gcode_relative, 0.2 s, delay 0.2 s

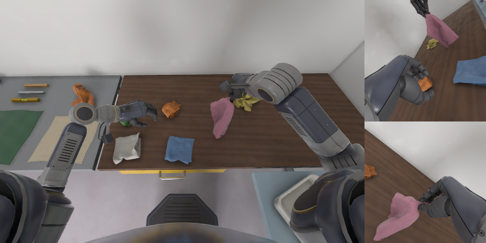R 484 -191 1046, 12 0 -99, 99 2 12, 0, tips 15 41 125, 22 53 126, 6 52 126, -13 47 122, -28 49 109. L 437 137 946, 17 -31 -93, -45 82 -36, 36, tips 15 -22 124, 21 -72 125, 4 -72 125, -12 -73 122, -28 -74 109. Base. Head 0 57. Camera 103 0 1469, 54 0 -84, 0 -100 0

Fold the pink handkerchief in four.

T1 G91 G1 X1.2 Y2.1 Z0.8 A-0.1 B0.5 C-2.0 S0.0
T2 G91 G1 X-0.8 Y-0.6 Z-1.0 A-0.4 B-0.3 C-0.3 S35.6
